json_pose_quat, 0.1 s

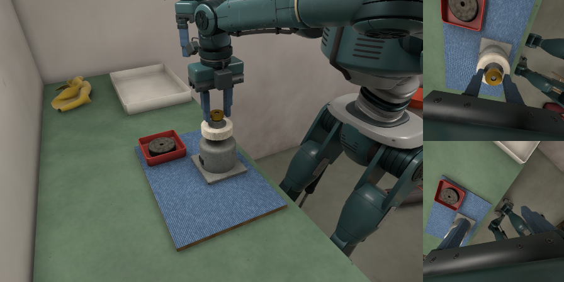R 406 -277 256, -1 0 -100, -70 -72 1, 110. L 455 -32 168, 0 0 -100, -100 0 0, 41. Base. Camera 703 500 489, -33 -76 -56, -91 42 -3
{"right": {"position": [0.406, -0.277, 0.256], "rotation": [0.001, 0.926, -0.377, -0.007], "gripper": 0.110}, "left": {"position": [0.455, -0.032, 0.168], "rotation": [0.003, 0.708, -0.706, 0.000], "gripper": 0.041}, "base": [0.000, 0.000, 0.000]}

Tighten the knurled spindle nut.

{"left": {"rotation": [0.003, 0.706, -0.708, 0.000]}}
